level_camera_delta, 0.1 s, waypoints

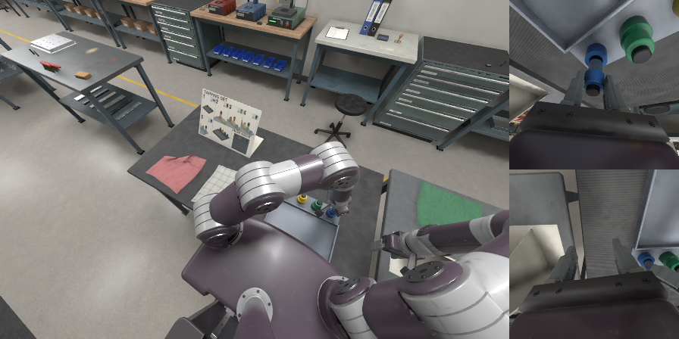R 481 702 81, 0 100 0, -94 0 33, 64. L 376 758 266, 36 93 10, -27 0 96, 36. Base. Camera 854, 0 85 53, 100 0 0

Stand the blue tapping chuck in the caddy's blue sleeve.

R500500500501500500500 L500505500500500500488 B500500500
